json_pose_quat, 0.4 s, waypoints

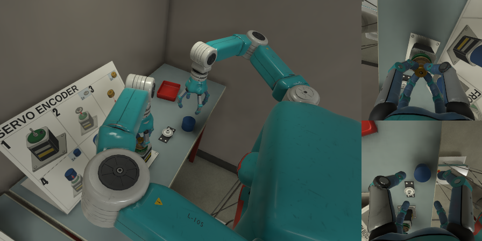R 406 -235 139, -1 0 -100, -70 72 1, 84, tips 0 -49 123, 49 0 123, 0 49 123, -49 0 123. L 493 13 110, 0 0 -100, 47 88 0, 16, tips 0 15 121, 17 0 122, 0 -15 122, -13 0 122. Base. Camera 250 383 644, 21 -69 -69, -90 -42 14
{"right": {"position": [0.406, -0.235, 0.139], "rotation": [0.003, 0.376, -0.927, -0.004], "gripper": 0.084, "thumb": [0.000, -0.049, 0.123], "index": [0.049, 0.000, 0.123], "middle": [0.000, 0.049, 0.123], "ring": [-0.049, 0.000, 0.123]}, "left": {"position": [0.493, 0.013, 0.110], "rotation": [0.001, 0.243, 0.970, 0.001], "gripper": 0.016, "thumb": [0.000, 0.015, 0.121], "index": [0.017, 0.000, 0.122], "middle": [0.000, -0.015, 0.122], "ring": [-0.013, 0.000, 0.122]}, "base": [0.000, 0.000, 0.000]}

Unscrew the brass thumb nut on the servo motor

{"right": {"position": [0.405, -0.235, 0.139], "thumb": [0.000, -0.048, 0.123], "ring": [-0.050, 0.000, 0.123]}, "left": {"position": [0.492, 0.015, 0.112], "rotation": [-0.001, -0.064, 0.998, 0.000], "gripper": 0.001, "thumb": [0.000, -0.019, 0.091], "index": [-0.028, 0.001, 0.073], "middle": [0.000, 0.029, 0.072], "ring": [0.029, 0.001, 0.074]}}
